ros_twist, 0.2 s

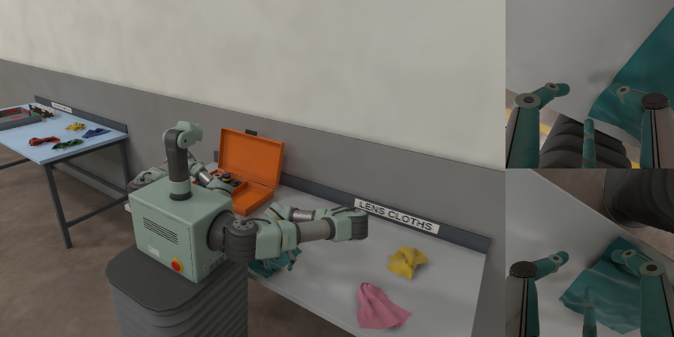R 351 -169 47, 9 -5 -99, 3 100 -5, 72, tips 0 -44 147, 40 22 147, -37 21 147. L 360 122 45, 9 5 -99, 85 -52 5, 72, tips 0 43 147, 37 -21 147, -40 -25 148. Base. Camera -569 -685 966, 74 52 -43, 58 -81 1

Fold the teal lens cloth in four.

right_twist: {linear: {x: 0.038, y: -0.002, z: 0.062}, angular: {x: 0.01, y: 0.05, z: 0.47}}
right_gripper: {position: 0.090}
right_thumb: {thumb_x: 0.000, thumb_y: 0.000, thumb_z: 0.000}
right_index: {index_x: 0.000, index_y: 0.000, index_z: 0.000}
right_middle: {middle_x: 0.000, middle_y: 0.000, middle_z: 0.000}
left_twist: {linear: {x: 0.038, y: -0.006, z: 0.063}, angular: {x: -0.03, y: 0.01, z: 0.48}}
left_gripper: {position: 0.090}
left_thumb: {thumb_x: 0.000, thumb_y: 0.000, thumb_z: 0.000}
left_index: {index_x: 0.000, index_y: 0.000, index_z: 0.000}
left_middle: {middle_x: 0.000, middle_y: 0.000, middle_z: 0.000}
cmd_vel: {linear: {x: 0.000, y: 0.000}, angular: {z: 0.00}}
